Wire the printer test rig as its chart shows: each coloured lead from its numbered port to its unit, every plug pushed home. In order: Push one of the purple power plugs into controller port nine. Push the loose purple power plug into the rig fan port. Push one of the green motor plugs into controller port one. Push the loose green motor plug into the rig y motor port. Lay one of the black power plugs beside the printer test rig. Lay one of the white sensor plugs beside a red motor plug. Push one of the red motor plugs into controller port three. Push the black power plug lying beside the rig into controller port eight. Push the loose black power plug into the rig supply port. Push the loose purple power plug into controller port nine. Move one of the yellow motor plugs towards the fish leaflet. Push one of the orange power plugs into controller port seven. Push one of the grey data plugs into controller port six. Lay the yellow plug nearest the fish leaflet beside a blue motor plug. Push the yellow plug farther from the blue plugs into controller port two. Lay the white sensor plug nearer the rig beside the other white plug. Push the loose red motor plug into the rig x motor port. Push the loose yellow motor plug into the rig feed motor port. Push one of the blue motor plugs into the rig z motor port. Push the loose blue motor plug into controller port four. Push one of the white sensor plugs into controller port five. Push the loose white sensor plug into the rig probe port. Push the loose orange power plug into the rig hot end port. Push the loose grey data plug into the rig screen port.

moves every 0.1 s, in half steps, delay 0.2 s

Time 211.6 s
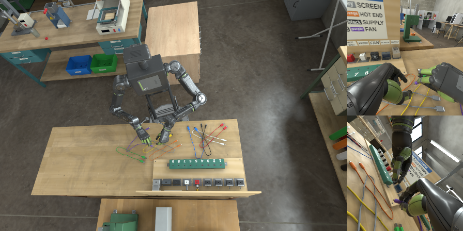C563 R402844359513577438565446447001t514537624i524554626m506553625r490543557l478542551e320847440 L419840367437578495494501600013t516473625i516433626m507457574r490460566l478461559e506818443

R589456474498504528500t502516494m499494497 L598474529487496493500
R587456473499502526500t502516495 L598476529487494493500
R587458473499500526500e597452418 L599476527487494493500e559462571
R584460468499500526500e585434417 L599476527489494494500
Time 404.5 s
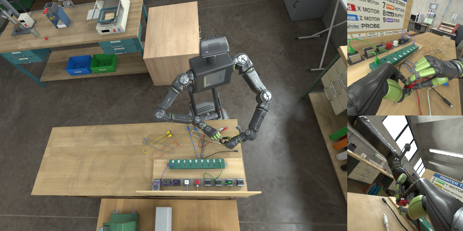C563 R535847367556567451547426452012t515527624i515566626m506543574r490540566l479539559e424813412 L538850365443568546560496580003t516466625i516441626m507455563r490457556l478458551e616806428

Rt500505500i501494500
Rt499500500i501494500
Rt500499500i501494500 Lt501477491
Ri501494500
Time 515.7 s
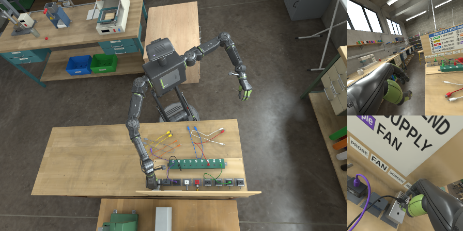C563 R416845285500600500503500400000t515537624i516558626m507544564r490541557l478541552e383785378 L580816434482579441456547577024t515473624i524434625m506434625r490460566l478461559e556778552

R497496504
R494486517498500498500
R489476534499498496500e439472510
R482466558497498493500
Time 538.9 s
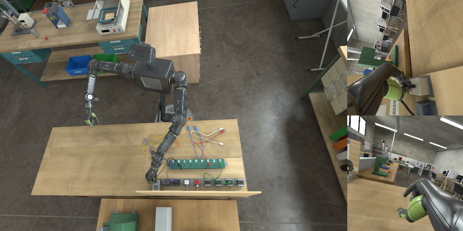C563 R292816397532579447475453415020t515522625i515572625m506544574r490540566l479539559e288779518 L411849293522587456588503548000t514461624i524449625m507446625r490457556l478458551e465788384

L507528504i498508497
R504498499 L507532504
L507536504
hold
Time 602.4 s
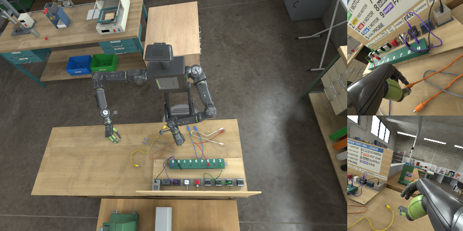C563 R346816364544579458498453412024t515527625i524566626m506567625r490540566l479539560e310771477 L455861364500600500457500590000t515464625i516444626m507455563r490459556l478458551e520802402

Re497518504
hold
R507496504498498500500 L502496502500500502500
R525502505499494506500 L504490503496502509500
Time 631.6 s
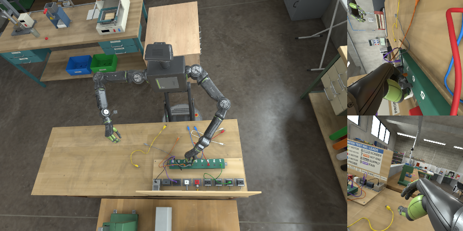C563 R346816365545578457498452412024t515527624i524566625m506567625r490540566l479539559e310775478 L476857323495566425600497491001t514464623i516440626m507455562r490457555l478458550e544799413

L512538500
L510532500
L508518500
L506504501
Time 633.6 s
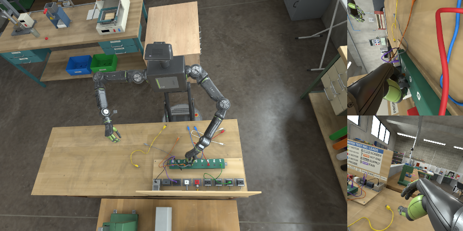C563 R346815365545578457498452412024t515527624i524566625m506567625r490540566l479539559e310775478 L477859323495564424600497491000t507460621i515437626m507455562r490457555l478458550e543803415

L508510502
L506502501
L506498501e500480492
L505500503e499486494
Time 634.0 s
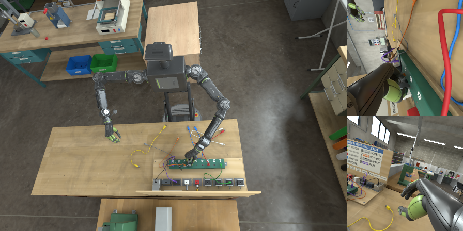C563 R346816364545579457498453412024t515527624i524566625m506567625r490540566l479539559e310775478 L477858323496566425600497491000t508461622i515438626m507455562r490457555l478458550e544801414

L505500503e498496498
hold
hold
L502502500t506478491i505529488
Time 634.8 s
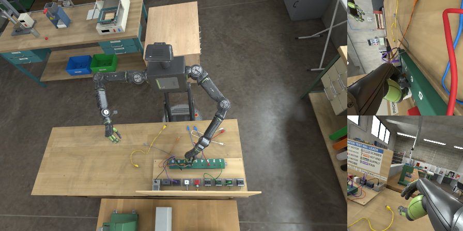C563 R347816364544579457499453412024t515527624i524566625m506567625r490540566l479539559e310775478 L477858323497566425600496492002t509462622i516437627m507454562r490457555l478458550e543799413

L492486498516496501500t504507501m500502504r500502504l500502504
L494480499520496502500t505507501i500499499m500503505r500501503l501503504
L496478499520494502500t506506502i500501500m500501505r500502507l500501504
L500478500518494502500t503502501i500502500m500500503r500501504l500500502
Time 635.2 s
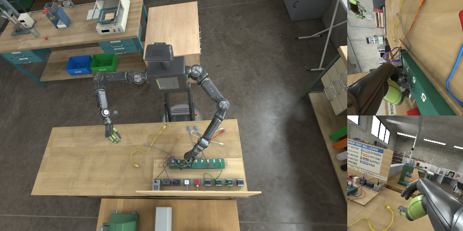C563 R347816364545579457498453412024t515527624i524566625m506567625r490540566l479539559e310775478 L475857322498572431600497493010t511469623i515432626m507456565r490458558l478459552e542797411

L500480502518496502500t501500501i500502500m500500502l500500502
L498482500520496502500m500499504r500500502
L498482500518494502500t500499500l501500502
L500488500512496502500m499499504r500500502
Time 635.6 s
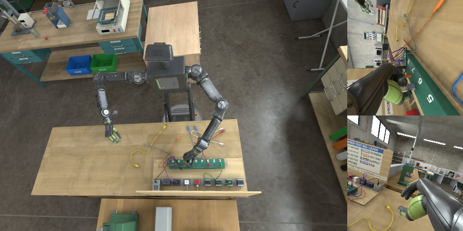C563 R347816364544579457498453412024t515527624i524566625m506567625r490540566l479539559e310774478 L474853322499582443600499497012t515472625i515434626m507457569r490460563l478460556e538793408

Lr500500502l500500502
L502498502m500500502r500500502l500500502
hold
Lt500495500i501506500l501501501
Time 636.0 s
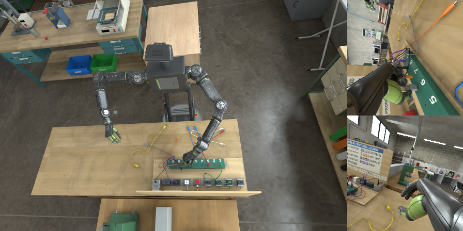C563 R347816364544579457498453412024t515527624i524566625m506567625r490540566l479539559e310774478 L474852322499585448600500498011t515472624i515434626m506456573r490460566l478460559e537792407

L500496500
L500494500t500495500i501506500
Lt499495500i500506500
Li500505500
Lt500500499i501506500
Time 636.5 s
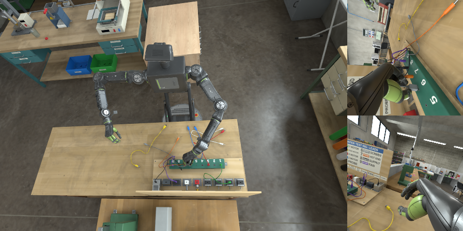C563 R347816364544579457498453412024t515527624i524566625m506567625r490540566l479539559e310774478 L474851322499585448600500498004t515467625i516441626m507456574r490460566l479461559e536792407

Lt501498499i501503499
Lt501494499i501506498m500501499r500500498l500500499
Lt501494499m500501497r500500497l500500498
L505498503l500500498
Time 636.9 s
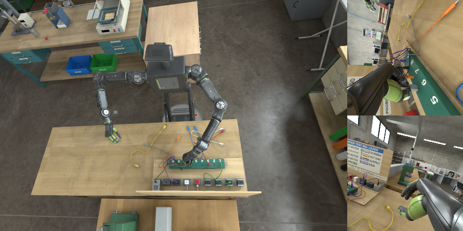C563 R347816364544579457498453412024t515527624i524566625m506567625r490540566l479539559e310774478 L474851322499585448600500498000t515466624i517446626m507456574r490460566l479461559e536792407

L509498504m500500497r500500497l500500498
L511500504m500500498l500499498
L511500504m500499498r500499498
hold
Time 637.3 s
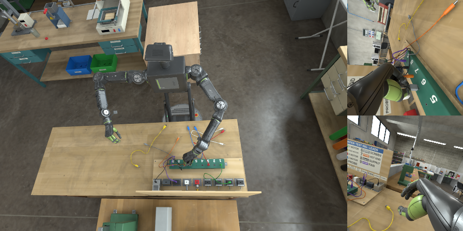C563 R347816364544579457498453412024t515527624i524566625m506567625r490540566l479539559e310774478 L475851322499585447600500498000t515463624i516446626m507457571r490460563l479461557e537792407

hold
hold
L505508503t501496499i501505498m500500499l500500499
L509518504t501495499r499500499
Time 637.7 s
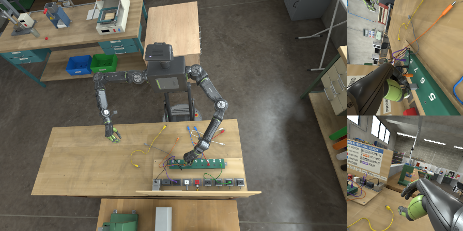C563 R347816364544579457498453412024t515527624i524566625m506567625r490540566l479539559e310774478 L476851322499585447600500499000t515463624i516446626m507456569r490459561l479460556e538792408

L511524504i501506498m500500498
L509530504r500499498l500499499
L510536502
L508536500e492510498
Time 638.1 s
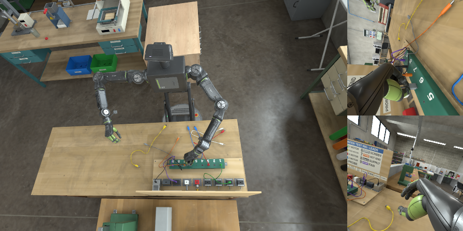C563 R346816365545578457498452412024t515527624i524566625m506567625r490540566l479539559e310774478 L476852323499584446600501498000t514462624i516445625m507456567r490459560l478460555e538793408

L508536502
L508534502
L508524502
L505512503
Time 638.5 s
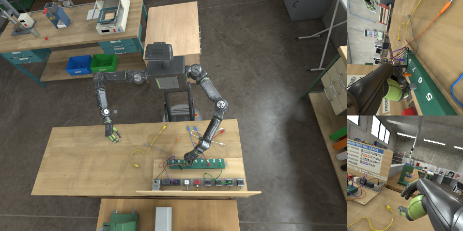C563 R346815365545578457498452412024t515527624i524566625m506567625r490540566l479539559e310775478 L476853323498584446600501499000t514463624i516446625m507456567r490458559l478459554e538793408

L504506503503500496500
L502500502
hold
hold
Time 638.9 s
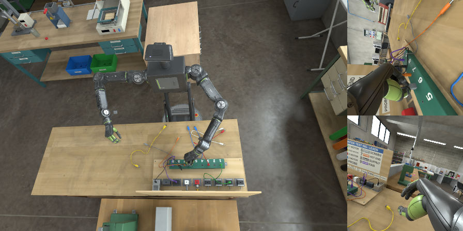C563 R346816364544579457498453412024t515527624i524566625m506567625r490540566l479539559e310775478 L476853323499585447600500499000t515463624i516446625m507456567r490458559l478459554e538792408

L504500503
L506500501t501498499i500501499m500500501r500501501l501501501
Lt500505500i499494500m500501505r499500503l500500502
Lt500509500i499489500m500500504r500501506l500501505
L504496509t500509500i499489500m500499504r500501505l500501504
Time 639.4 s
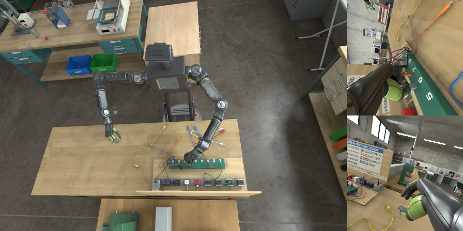C563 R346816364544579457498453412024t515527624i524566625m506567625r490540566l479539559e310775478 L476853323499585447600500499000t515463624i516445625m507456567r490458559l478459554e538792408

L503490517i499490500m500500502l501501503
L504478529i499496500m500500502r500500502
L506472542i500499500r500500501
L505462544i500501500m500500502
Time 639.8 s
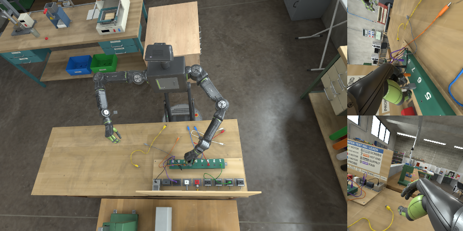C563 R347816364544579457498453412024t515527624i524566625m506567625r490540566l479539559e310775478 L477852324500585447600500499012t515472624i515434625m507456572r490459565l478461559e540791409

L505456536502498500500
L504448521509488506500e515460507
L502446511516478510500
L507444506518472512500
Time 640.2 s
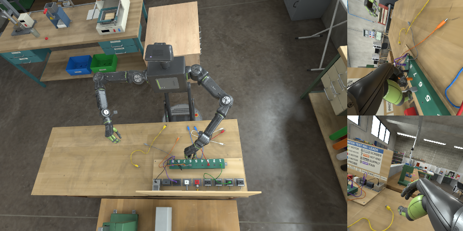C563 R347815364544579457498453412024t515527624i524566625m506567625r490540566l479539559e310775478 L478845332500585447600500499013t515473624i515433625m507456574r490459566l479461559e547785413

L517448508518470512500
L530456514518470514500
L543468519518472514500
L549478520517472516500
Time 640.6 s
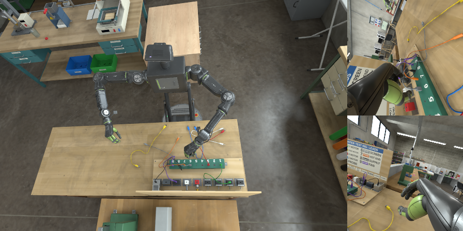C563 R346816364545579457498453412024t515527624i524566625m506567625r490540566l479539559e310775478 L479834334502591458598506519013t515473624i515433625m507456574r490459566l479461559e549777414

L551482521517472518500e532486533
L551484521514472519500e533492536
L552484523512472519500e535496540
L552486523512472519500
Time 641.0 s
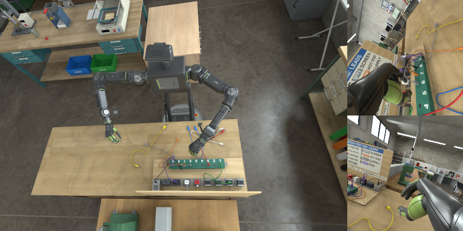C563 R347816364544579457498453412024t515527624i524566625m506567625r490540566l479539559e310775478 L490828339498596472589514543013t515473624i515433625m507456574r490459566l479461559e558773423

L552486523512472519500
L552484523510472520500
L552486523508472522500
L552486523507474524500
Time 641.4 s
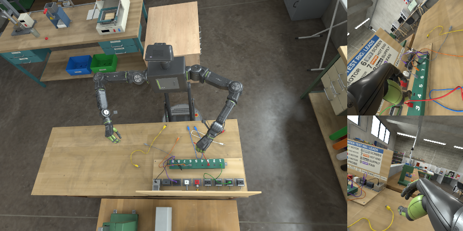C563 R347816364545579457498453412024t515527624i524566625m506567625r490540566l479539559e310775478 L499826343491597479577521560013t515473624i515433625m507456574r490459566l479461559e563773430

L552488525507474524500
L552486525505474524500
L552486525503472523500
L552486525501472525500
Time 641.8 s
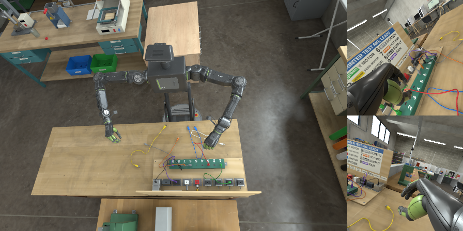C563 R347816364544579457498453412024t515527624i524566625m506567625r490540566l479539559e310775478 L511823348477595481556529577013t515473624i515433625m507456574r490459566l479461559e572776444

L552488525499474524500
L552488525497474524500
L552488527497474524500
L552488527495474523500
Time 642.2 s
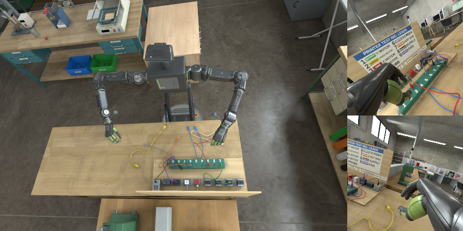C563 R347816364544579457498453412024t515527624i524566625m506567625r490540566l479539559e310775478 L522820353464590475533537586013t515473624i515433625m507456574r490459566l479461559e576778458

L550488527493474523500
L550488527492478519500
L546488526495484515500
L529492516496492507500
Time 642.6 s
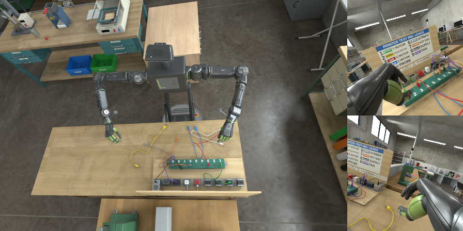C563 R347816364544579457498453412024t515527624i524566625m506567625r490540566l479539559e310775478 L531818357456583465512544589013t515473624i515433625m507456574r490459566l479461559e578780468

hold
hold
hold
L500498502
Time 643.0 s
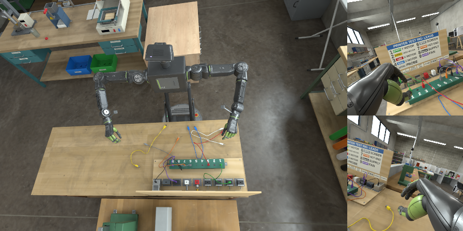C563 R347815364544579457498453412024t515527624i524566625m506567625r490540566l479539559e310775478 L538816361454578459502547588013t515473624i515433625m507456574r490459566l479461559e578780474

hold
L499498504
hold
hold
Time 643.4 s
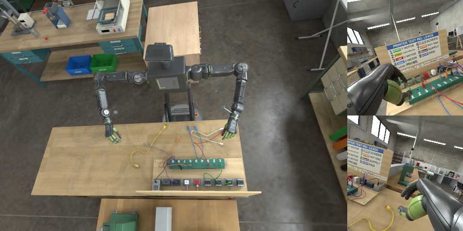C563 R347816364544579457498453412024t515527624i524566625m506567625r490540566l479539559e310775478 L538816360454579459502547588013t515473624i515433625m507456574r490459566l479461559e578780474

hold
Rt500499500i500502501m500499500 L500498502
Rt500491502i499512503m499491494
Rt500477502i497525502m499481477
Rt500467499i496532498m500480462
Rt500471497i495526496m501487462
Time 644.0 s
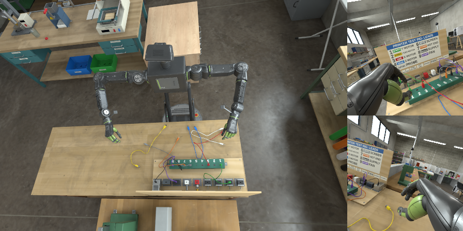C563 R347816364544579457498453412035t515517626i523580628m505556616r490540566l479539559e310775478 L538816361454579459502547588013t515473624i515433625m507456574r490459566l479461559e578780474

Rt500482496i494515496m501497474
Rt500492498
Rm500500495
hold
